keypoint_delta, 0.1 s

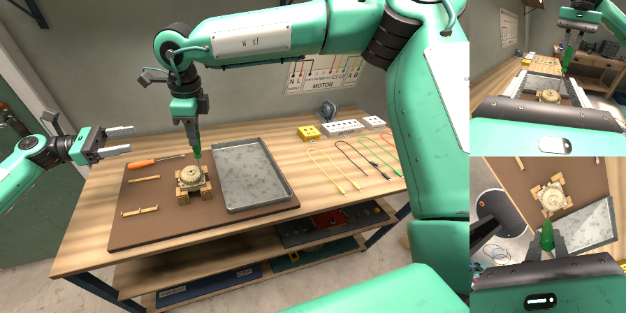R -104 303 399, 0 100 0, 4 0 100, 21. L -291 324 421, 97 -2 26, 26 0 -97, 75. Base. Camera 583, 0 68 73, 100 0 0

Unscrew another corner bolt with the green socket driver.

R501500500490500525507500477 L500500500 B500500500
